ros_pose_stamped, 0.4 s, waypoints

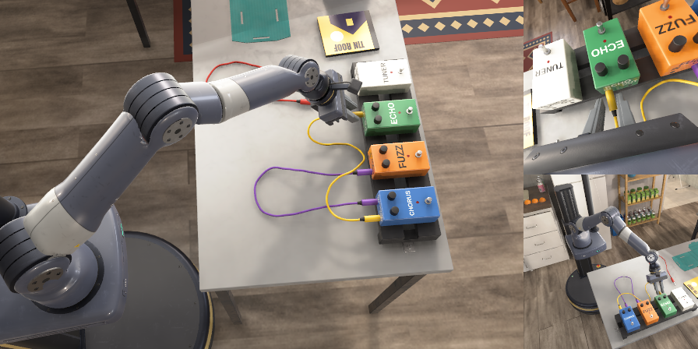R 745 259 65, 60 -7 -80, -13 -99 -1, 23. Base. Camera 447 -308 1162, 5 38 -92, 98 -18 -2
pose: {position: {x: 0.7446, y: 0.2595, z: 0.0653}, orientation: {x: 0.946, y: -0.062, z: 0.318, w: 0.014}}
gripper: {position: 0.0226}
base: {forward: 0.0000, left: 0.0000, turn_left: 0.000}

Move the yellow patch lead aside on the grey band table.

pose: {position: {x: 0.7261, y: 0.2568, z: 0.0861}, orientation: {x: 0.946, y: -0.062, z: 0.318, w: 0.015}}
